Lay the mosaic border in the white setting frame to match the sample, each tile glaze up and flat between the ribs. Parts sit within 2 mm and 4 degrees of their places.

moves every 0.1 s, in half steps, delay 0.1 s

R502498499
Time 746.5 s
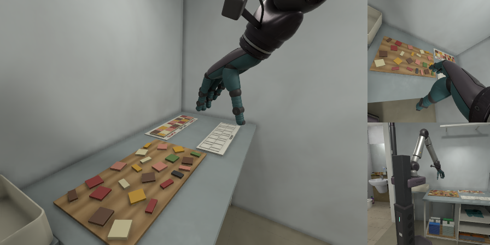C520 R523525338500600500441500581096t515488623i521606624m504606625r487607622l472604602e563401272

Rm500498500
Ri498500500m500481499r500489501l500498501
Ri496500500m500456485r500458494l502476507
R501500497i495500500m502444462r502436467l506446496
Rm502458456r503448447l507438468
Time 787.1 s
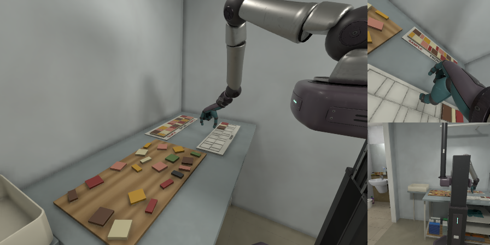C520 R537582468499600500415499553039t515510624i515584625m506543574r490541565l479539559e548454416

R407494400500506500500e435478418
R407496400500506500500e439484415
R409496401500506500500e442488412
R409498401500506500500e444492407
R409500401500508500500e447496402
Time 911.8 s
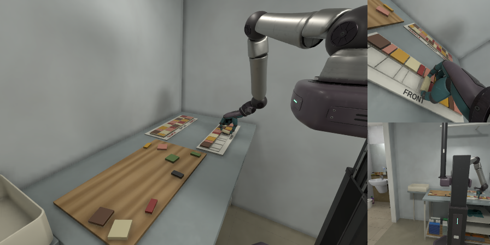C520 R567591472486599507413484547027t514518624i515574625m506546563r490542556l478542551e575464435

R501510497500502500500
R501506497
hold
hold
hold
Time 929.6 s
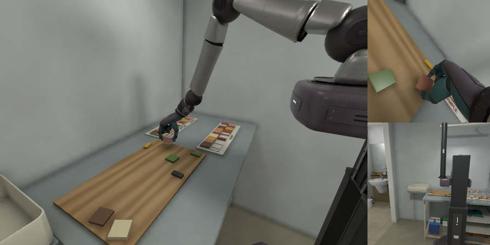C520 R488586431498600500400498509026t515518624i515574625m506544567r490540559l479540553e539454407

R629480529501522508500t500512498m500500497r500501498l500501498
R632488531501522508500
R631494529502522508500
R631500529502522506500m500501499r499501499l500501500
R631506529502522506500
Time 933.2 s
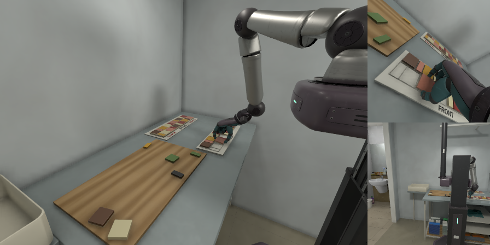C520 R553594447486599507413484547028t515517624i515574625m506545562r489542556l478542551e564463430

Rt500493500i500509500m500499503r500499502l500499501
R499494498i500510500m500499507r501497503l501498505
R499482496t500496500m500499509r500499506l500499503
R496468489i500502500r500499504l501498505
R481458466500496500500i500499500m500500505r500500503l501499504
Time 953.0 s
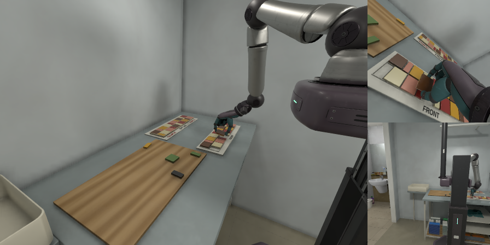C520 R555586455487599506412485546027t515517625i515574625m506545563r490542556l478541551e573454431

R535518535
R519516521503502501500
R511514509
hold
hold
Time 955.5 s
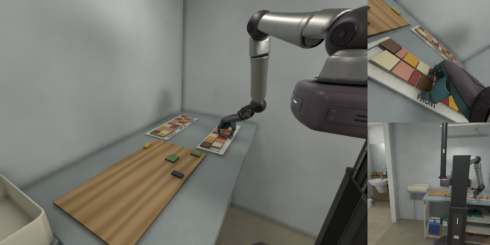C520 R563594464486599507413484546028t515516624i515574625m506545563r490543556l478541551e578463435

Rt499492500i500510500m500499503r500499502l500499502
R499494498t500493500i500511500m500499506r501497503l501497503
R499482496t500495500i500507500r500498506l501498505
R492468496500502500500i500501500m500500506r500499504
R469456489500514500500t500501500m500500506r500500503
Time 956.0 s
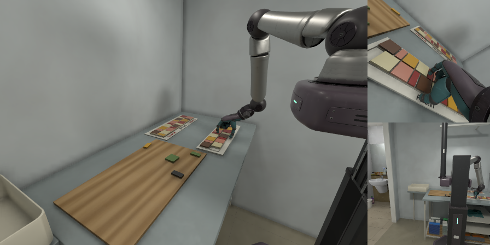C520 R562592464486599507413484546041t515509625i515585626m506544568r490540560l479539555e578462435

R439448480499526498500r500500502l500500502
R408454469497538497500m500500503r500500502
R391462464496542495500r500500502l500500502
R384474460496546495500r500500502
R384480460496546495500r500500502l501500502
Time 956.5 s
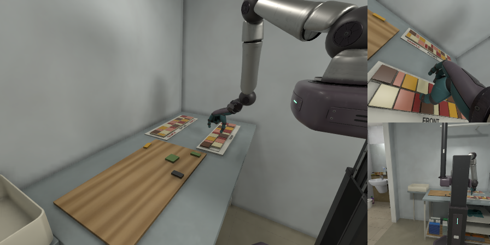C520 R548584460489599508424486563039t515510624i515584626m506543574r490540563l478539558e568450427

R384486460497546497500r500500502
R382490460497546497500
R380494461497546497500
R380496461497546497500
R385498464497544497500
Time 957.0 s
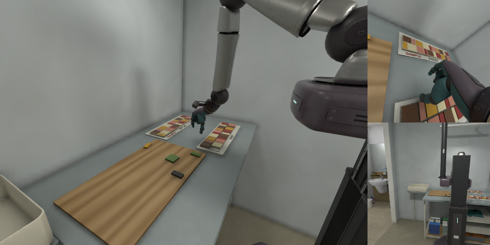C520 R519581450496600508453491588039t515510625i515584626m506543574r490540566l479539560e542446406

R392500466497542497500e382554305
R402504469497540499500
R407502473498536501500
R407500473498530501500e442672271
R396498473497532503500e476686310
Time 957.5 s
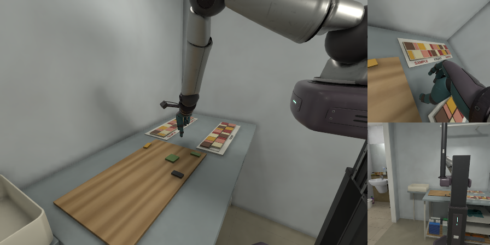C520 R498582443500600505483495599039t515510625i515584626m506543574r490540566l479539560e518460364

R390502471498538501500e503682373
R386512467497544499500
R388518465497546499500
R401524467496542499500
R415526473496538501500
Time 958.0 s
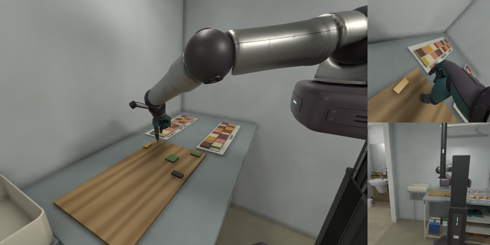C520 R472584436500600502514498599039t515510625i515584626m506543574r490540566l479539560e516496338

R436528479496528501500
R456530487498520501500
R477526493498512501500
R491518497
R499510498
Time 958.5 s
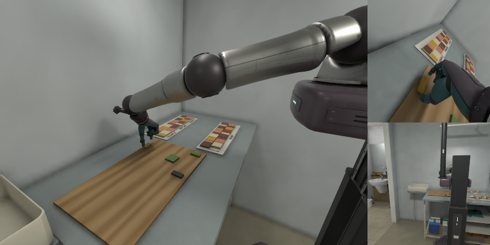C520 R460591432500600500531499595039t515510625i515584626m506543574r490540566l479539560e517506350

hold
hold
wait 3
R503498503
hold
hold
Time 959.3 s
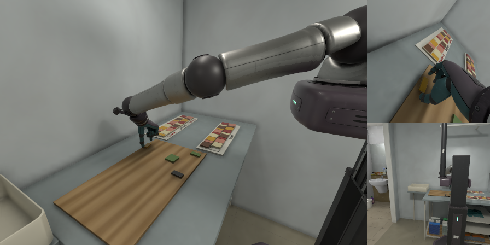C520 R460592432500600500532500595039t515510625i515584626m506543574r490540566l479539560e517507352

hold
R504512501t500501500i500498500
R504524501t500504500i500496500
R504524501i500496500
R502514499t500504500i500495500
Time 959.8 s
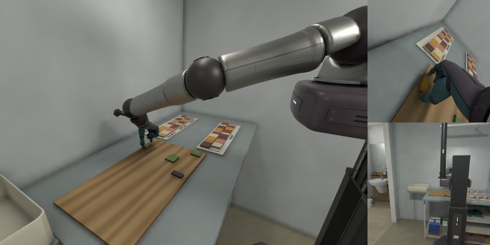C520 R460595432500600500532500595036t515512625i515582626m506543574r490540566l479539560e518508353

Rt500504500i500495500
Ri500495500
R504498501t500504500i500494500
Rt500504500i500494500
Rt500499500i500497500
Rt500504499i500496499
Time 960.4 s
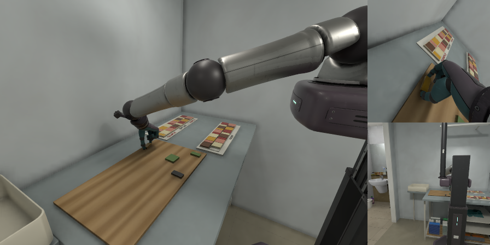C520 R460596432500600500532500595028t515516625i515575626m506543574r490540566l479539560e518509353

Rt501509498i501491498m500500497r500500498l500500498
R503496501t501513498i501489498r500500497
R504484501m500500497l501500497
R509468501500498500500t500512499i501488498m500500497r500500497
R525456498502486499500m500500497r500500497l501501497
R546450498503474501500m500500497e498462415
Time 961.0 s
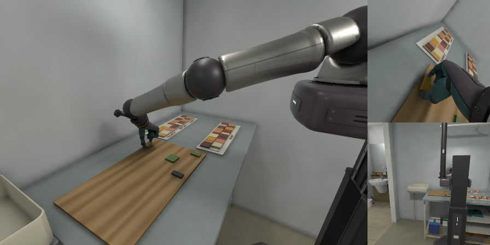C520 R460594432500600500531500595026t515518624i515574625m506543570r490540563l479539557e517508352

R568452497504462501500t501512498m500500497r500500497l500500498e498450404
R585458496506458500500m500500497l500500498e503440411
R596470496506454498500m500500497r500501497l500500498e502422430
R600478497506454498500e497398465
R600486497506458500500i502488498m500501498l500501498
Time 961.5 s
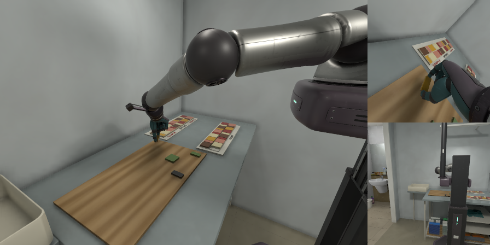C520 R474584431499600503504497600026t515518624i515574625m506544565r490540559l479540553e517495333

R598490498506460500500r499501498
R596494498506462498500
R587492497506462498500e527326699
R580490495506462500500m500501499r500502499l500501500
R581492491505458503500
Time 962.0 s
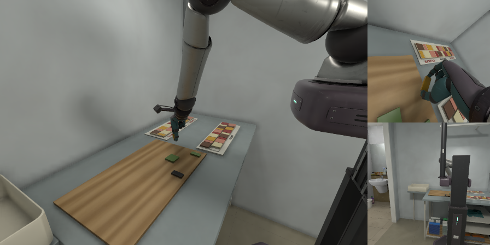C520 R496583431499600507474493596027t515518624i515574625m506545563r490542556l479541551e517459355

R587496491504456505500
R594500493502454506500
R599506493501454504500
R599508493501454504500
R601514494503454503500
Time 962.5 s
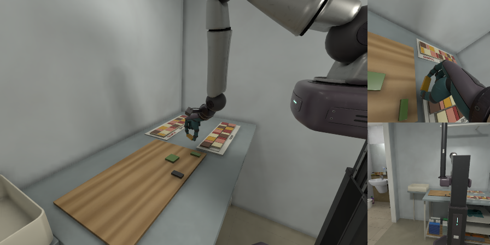C520 R515582430494599510443489582027t515518624i515574625m506545563r490543556l478541551e529448387

R601518494502454506500
R597522496501456504500
R585524496501462504500
R570526496501468504500
R551526496501476502500
